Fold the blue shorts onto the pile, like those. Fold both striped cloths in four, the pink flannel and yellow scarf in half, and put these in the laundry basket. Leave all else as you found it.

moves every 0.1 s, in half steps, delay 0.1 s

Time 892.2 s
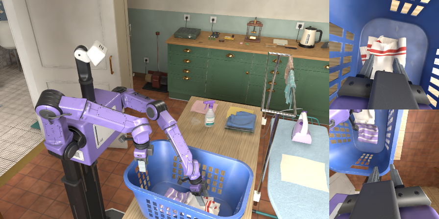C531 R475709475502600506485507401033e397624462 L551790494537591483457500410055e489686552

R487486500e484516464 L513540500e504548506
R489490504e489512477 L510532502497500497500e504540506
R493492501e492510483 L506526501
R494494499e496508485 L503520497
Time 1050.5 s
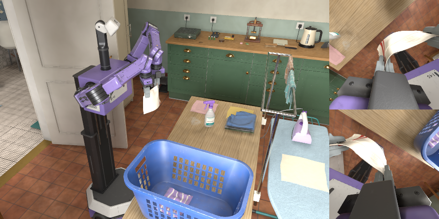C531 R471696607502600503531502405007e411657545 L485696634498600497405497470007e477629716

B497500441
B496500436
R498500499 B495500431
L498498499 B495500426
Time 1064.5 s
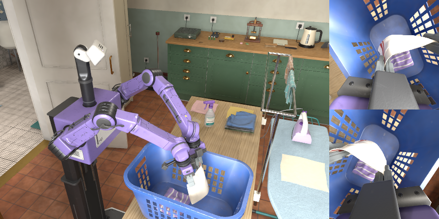C531 R530740478529596494522487403006e442645479 L542740505524595482412513454007e483647572

hold
hold
R511510496499500497500 L511510496499500497500
R520520490497500497500 L522520490
R529528485497500497500 L529528485498500495500
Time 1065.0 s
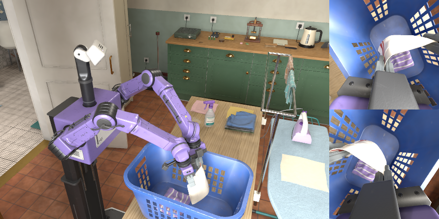C531 R531741478530595493522486403006e442645479 L543741504525595482412514454007e483648572

R532532484498500495500 L531532486
R534534485498500495500 L533532486498500495500
R531534486496500494500 L533532486496500494500
R531534486496500494500 L531534486496498494500
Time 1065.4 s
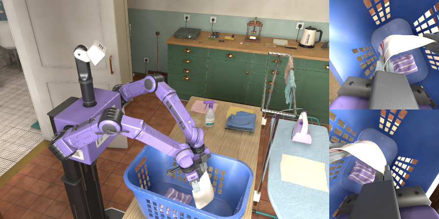C531 R537747475532594492522485404006e447651479 L549747502527594481413516454007e486654569

R531536486496500494500 L531538486496498494500
R533540486498500495500 L534542485497500492500
R534544485497500492500 L534544485497500492500
R534546485497500492500 L534546485497500492500
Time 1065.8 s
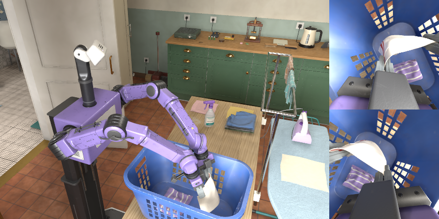C531 R544755472536593490521482404006e452661479 L556755498531593479414518453007e490664565

R531546486497500492500 L531546486
R531548486497500492500 L530548487497500492500
R531550486495500491500 L531548486497500492500
R531550486495500491500 L531550486495500491500
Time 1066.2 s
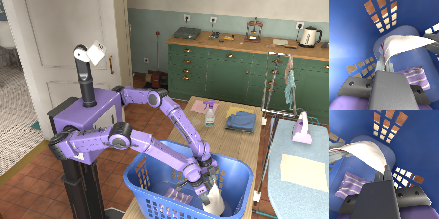C531 R550765469540591488520479404006e456671478 L562764496535591477414521453007e492675562

R528550487497500492500 L530550487495500491500
R522548490497500492500 L522550490495500491500
R513548495496500494500 L512548492
R500546500 L500546500
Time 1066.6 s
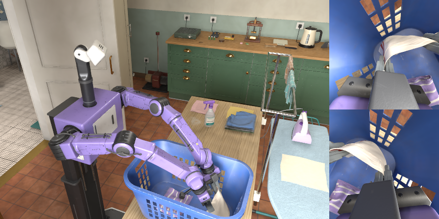C531 R554773467544589487519477405006e458679479 L566773494539589475415523452007e492684560

R489544506 L490542507
R481538509502500501500 L481538509502498501500
R473534510502500505500 L475534511503498503500
R467528514504500506500 L469530514502500505500
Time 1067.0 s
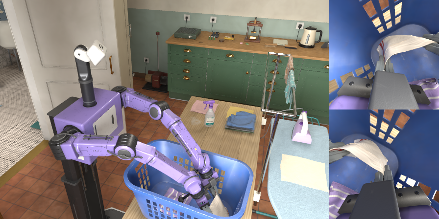C531 R551782469544589487519477405006e459684480 L564782495538589476415523452007e492689559

R466524515502500505500 L466522515502500505500
R477514511502500505500 L476512513
R489504506 L488504508
L497502503502500501500
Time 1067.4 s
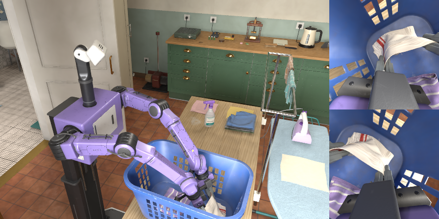C531 R547785471541591488520478404006e459683480 L559785497536590476415522452007e492686559

R498500499
hold
hold
R489506504501500503500 L489506504501500503500
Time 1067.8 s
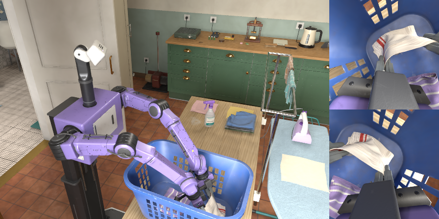C531 R547785471540591488520479404006e459683480 L559785497536590477415522453007e492686559

R480514510502500505500 L481514509502500505500
R469524514503500508500 L469522514503500508500
R463528518505500509500 L464528516504500511500
R456536519506500511500 L458534520506500511500
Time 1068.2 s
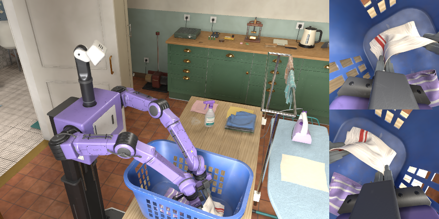C531 R542789473537593490521481404006e459682480 L554788499532592478414519453007e492686559

R455538521506502511500 L455538521506500511500
R456540519506502511500 L456540519506500511500
R461538517504500511500 L461538517504498511500
R469534514503500508500 L469534514503498508500
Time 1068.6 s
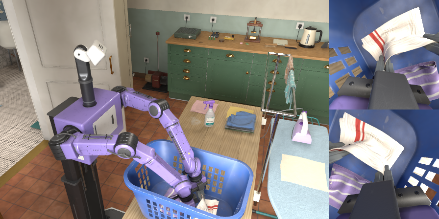C531 R534796477530595493522486403006e459683480 L546796503525595482413514454007e492686559

R477528511502500505500 L477528511504500506500
R486516507 L486518507
hold
hold
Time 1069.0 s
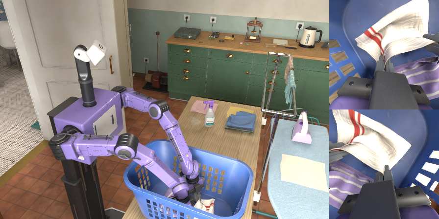C531 R531800478528596494522488403006e459685481 L543799504522596483412512454007e492688559

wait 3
R501500498
hold
R501500498
hold
hold
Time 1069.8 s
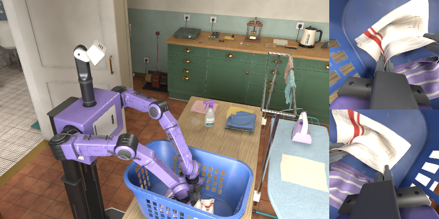C531 R531799478528596494522488403006e459685481 L543799504522596483412512454007e492688559

hold
hold
R500502500500500500505 L500500500500500500505
hold
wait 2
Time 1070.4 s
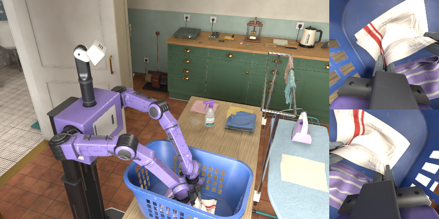C531 R531800478528596494522488403011e459685481 L543800504522596483412512454012e492688559

R500498500500500500510 L500500500500500500510
hold
hold
hold
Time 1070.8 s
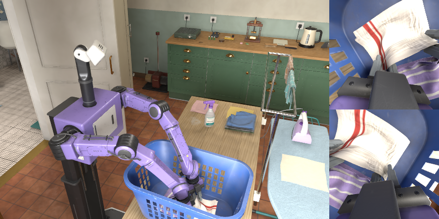C531 R531800478528596494522488403021e459685481 L543800504522596483412512454022e492688559

R495500502 L495498502
R486498507 L486496507
R477494511499500502503 L477492511500500500503
R470488513501500503500 L469488514501500503500
R467478514502500505500 L466480515502500505500
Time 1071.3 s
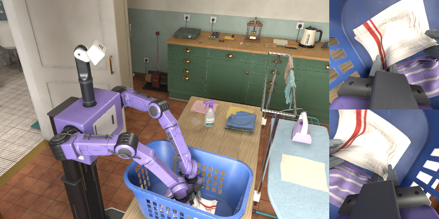C531 R528799479527596494522488403024e459682482 L541799506522596483412512454025e491683558

R466466515503500508500 L465470515503500508500
R469454514506500511500 L469454514504500511500
R474440514507500514500 L473440512507500514500
R480428510509502515504 L480428510507498514505
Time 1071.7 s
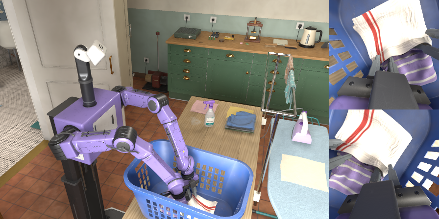C531 R523794481523597496523490403024e458675482 L535794508518597484412509454025e491677560

R485422509509506515500 L483422508506494516500
R489420504509512513500 L490420507504488515500
R493420501508518510500 L493420506502482514500
R494420499509520509504 L496418505501478512503
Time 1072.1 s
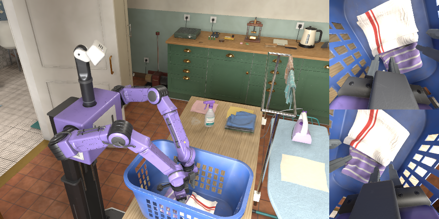C531 R520778483514599501518498402028e453662478 L532778510509599489414502450030e490664565

R494420499508520506500 L498418504501478512500
R495420497508520506500 L498420504499480511500
R496420498507520508500 L500420504499482511500
R498434499506516507500 L498436504500486509500
